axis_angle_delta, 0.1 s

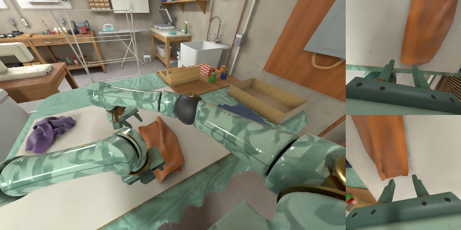R 605 -65 898, 13 -36 -92, 1 93 -36, 46. L 357 -60 885, 11 -23 -97, -2 -97 23, 48. Base. Head -28 42. Camera 174 -39 1300, 66 -35 -67, -47 -88 0

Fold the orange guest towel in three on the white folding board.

right position: 0.2 0.3 -0.3; rotation: -0.48 -0.11 0.87 1.0
left position: -0.1 -0.3 -0.2; rotation: -0.39 0.24 0.89 1.1
base: 0.0 0.0 0.0
head: 0.1 0.0
